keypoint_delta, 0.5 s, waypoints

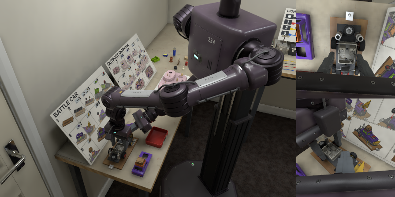R -108 867 824, -81 49 -33, -37 0 93, 0. L -135 886 766, 0 100 0, -93 0 37, 52. Base. Camera 946, 0 62 78, 100 0 0

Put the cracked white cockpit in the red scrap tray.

R500510500502501501502501501 L500514500500499501500499501 B500500500
